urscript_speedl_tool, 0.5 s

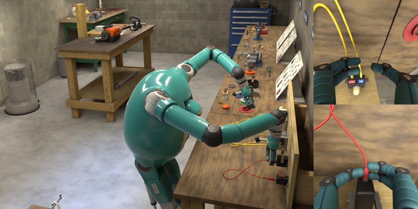R 496 886 1397, -1 100 6, 19 -5 98, 4, tips 0 -12 129, 12 9 131, -12 10 130. L 555 848 1963, 42 91 -3, 28 -10 96, 21, tips 0 19 130, 12 -18 131, -12 -19 130. Base. Camera 954, -1 38 92, 100 3 0

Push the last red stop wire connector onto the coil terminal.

speedl(in_tool([0.001, -0.001, 0.000, 0.00, 0.00, 0.00]), a=5) # right
rq_move(212) # right
set_thumb([0.000, -0.015, 0.005]) # right
set_index([0.000, 0.015, 0.004]) # right
set_middle([0.000, 0.017, 0.004]) # right
speedl(in_tool([0.000, 0.000, 0.000, 0.00, 0.00, 0.00]), a=5) # left
rq_move(213) # left
set_thumb([0.000, 0.000, 0.000]) # left
set_index([0.000, 0.000, 0.000]) # left
set_middle([0.000, 0.000, 0.000]) # left
set_base([0.000, 0.000, 0.000])
